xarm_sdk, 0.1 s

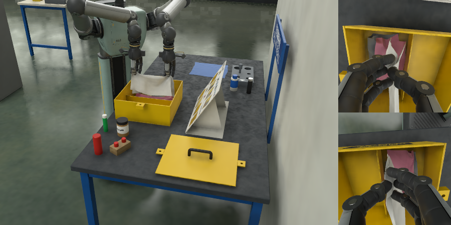R 441 -80 204, -1 -1 -100, -74 67 0, 1, tips 0 -13 143, 23 -4 145, 0 6 146, -23 -2 145. L 573 63 205, 0 0 -100, 73 -68 0, 0, tips 0 -3 142, 23 -8 146, 0 -20 146, -23 -8 145. Base. Camera 2034 -773 912, -75 44 -49, 50 87 1
right.set_servo_cartesian([441.3, -79.7, 204.1, 179.8, -0.8, -132.3])
right.set_gripper_position(6)
right.move_thumb(0.0, -13.0, 143.1)
right.move_index(23.0, -4.0, 144.7)
right.move_middle(0.0, 5.6, 145.8)
right.move_ring(-23.0, -1.7, 145.1)
left.set_servo_cartesian([572.7, 63.0, 204.9, -180.0, 0.1, 47.1])
left.set_gripper_position(0)
left.move_thumb(0.0, -2.8, 142.2)
left.move_index(23.0, -8.3, 145.6)
left.move_middle(0.0, -19.5, 146.3)
left.move_ring(-23.0, -8.3, 145.2)
base.move(0.0, 0.0, 0.0)

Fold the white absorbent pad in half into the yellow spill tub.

right.set_servo_cartesian([452.7, -92.3, 183.7, 180.0, -0.7, -132.5])
right.set_gripper_position(1)
right.move_thumb(0.0, -10.7, 142.2)
right.move_index(23.0, -3.5, 144.3)
right.move_middle(0.0, 3.4, 144.8)
right.move_ring(-23.0, -1.4, 144.8)
left.set_servo_cartesian([585.1, 49.5, 181.9, -180.2, 0.0, 47.2])
left.move_thumb(0.0, -4.8, 141.7)
left.move_index(23.0, -7.9, 145.4)
left.move_middle(0.0, -16.8, 145.1)
left.move_ring(-23.0, -8.8, 145.1)
base.move(-0.1, 0.0, 0.0)
